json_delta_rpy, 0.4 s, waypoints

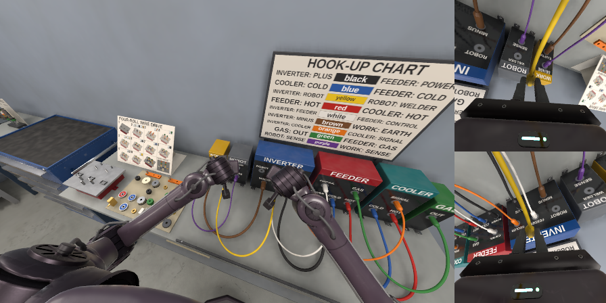R 549 -61 1144, 67 -8 -74, 28 95 15, 17. L 557 176 1133, 71 17 -68, -31 94 -10, 18. Base. Camera 135 27 1608, 71 24 -66, 32 -95 0

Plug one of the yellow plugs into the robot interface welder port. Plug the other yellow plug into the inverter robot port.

{"right": {"position": {"x": 27.8, "y": 73.0, "z": -48.4}, "rotation": {"roll": 2.3, "pitch": -0.6, "yaw": 11.0}, "grip": 0.00}, "left": {"position": {"x": 32.4, "y": -21.8, "z": -52.9}, "rotation": {"roll": -2.5, "pitch": 1.2, "yaw": -11.8}, "grip": 0.00}, "base": {"forward": -0.1, "left": 0.2, "turn_left": 0.0}}
